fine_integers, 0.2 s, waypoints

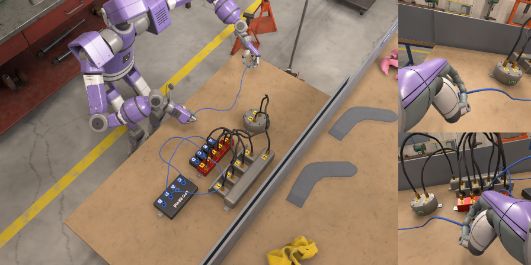R 531 -29 111, 18 64 -75, 96 -27 0, 0, tips 18 38 106, 19 53 108, 7 44 63, -10 42 56. L 550 394 102, 19 -65 -74, -96 -28 0, 0, tips 17 -39 105, 19 -54 108, 6 -45 63, -10 -43 56. Base. Camera 1277 -829 1639, -37 41 -84, 77 64 -3
53134,-2882,11074,-20652,-15613,-7881,0,1766,3766,10606,1894,5300,10784,680,4437,6296,-988,4238,5597,54959,39391,10166,20698,-15454,7963,0,1710,-3862,10534,1943,-5392,10769,622,-4501,6262,-986,-4339,5554,0,0,0

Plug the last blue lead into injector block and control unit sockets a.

53128,-2870,11076,-20648,-15615,-7884,0,1892,4869,10001,2116,4226,10085,679,4439,6287,-985,4202,5611,54889,39474,10215,20697,-15454,7962,59,1912,-4879,10020,2120,-4356,10139,620,-4467,6316,-984,-4295,5592,0,-20,0
